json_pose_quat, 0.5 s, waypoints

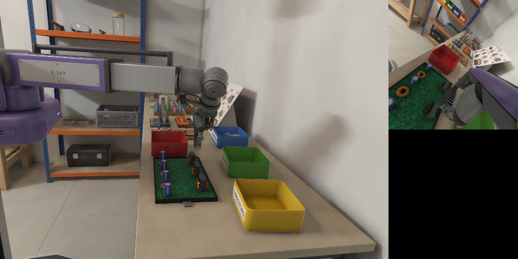R 631 -179 141, 0 -1 -100, 13 99 -1, 16, tips 15 22 122, 16 74 123, 7 32 70, -8 29 65, -17 31 57. Base. Camera 372 -958 417, 28 92 -28, 96 -28 6
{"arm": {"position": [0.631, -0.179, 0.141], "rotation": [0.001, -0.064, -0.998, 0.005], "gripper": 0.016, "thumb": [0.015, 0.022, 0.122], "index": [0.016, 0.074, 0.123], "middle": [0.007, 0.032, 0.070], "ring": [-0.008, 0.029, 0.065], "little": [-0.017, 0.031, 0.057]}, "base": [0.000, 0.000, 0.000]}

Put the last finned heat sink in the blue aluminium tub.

{"arm": {"position": [0.703, -0.074, 0.142], "rotation": [-0.002, -0.055, -0.998, 0.000], "gripper": 0.002, "thumb": [0.020, 0.060, 0.105], "index": [0.021, 0.033, 0.108], "ring": [-0.008, 0.029, 0.064], "little": [-0.016, 0.030, 0.058]}, "base": [0.000, 0.001, 0.000]}
